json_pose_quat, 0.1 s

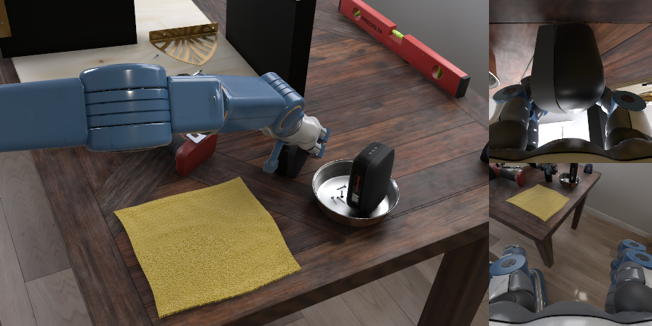R 393 -34 947, 34 81 -49, 94 -33 10, 115, tips 0 -72 116, 15 70 117, -15 70 117. L 470 639 818, 6 64 -77, -100 9 0, 44, tips 0 33 115, 16 -34 118, -14 -33 118. Camera 642 -267 1546, -21 72 -66, 95 32 4
{"right": {"position": [0.393, -0.034, 0.947], "rotation": [0.257, -0.689, -0.518, -0.437], "gripper": 0.115, "thumb": [0.000, -0.072, 0.116], "index": [0.015, 0.070, 0.117], "middle": [-0.015, 0.070, 0.117]}, "left": {"position": [0.470, 0.639, 0.818], "rotation": [0.253, -0.635, 0.693, 0.230], "gripper": 0.044, "thumb": [0.000, 0.033, 0.115], "index": [0.016, -0.034, 0.118], "middle": [-0.014, -0.033, 0.118]}}

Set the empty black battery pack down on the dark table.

{"left": {"position": [0.470, 0.638, 0.819], "gripper": 0.047, "thumb": [0.000, 0.035, 0.115], "index": [0.016, -0.037, 0.118], "middle": [-0.014, -0.034, 0.118]}}
